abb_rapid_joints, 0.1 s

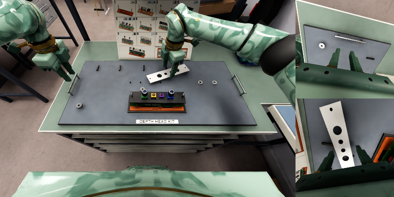R joints 96 20 -88 76 -129 107 90, 577 -100 62, -1 1 -100, -93 -37 1, 66. L joints 92 60 -77 104 127 -119 -7, 498 320 108, -1 1 -100, 100 -2 -1, 29. Torso joints 252. Base. Head 0 58. Camera 172 0 452, 53 0 -85, 0 -100 0
T_ROB_R: MoveAbsJ [95.6,20.3,-88.1,76.1,-128.9,107.3,90.0], vmax, fine, tool0;
T_ROB_R: g_MoveTo 65.8;
T_ROB_L: MoveAbsJ [92.5,59.5,-77.1,104.1,127.4,-119.3,-6.8], vmax, fine, tool0;
T_ROB_L: g_MoveTo 28.8;
Set_torso [252.4];
Set_base [0.0,0.0,0.0];
Set_head [0.0,58.0];

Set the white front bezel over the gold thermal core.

T_ROB_R: MoveAbsJ [95.1,20.2,-88.4,74.0,-129.0,106.0,88.1], vmax, fine, tool0;
Set_head [-0.1,57.9];
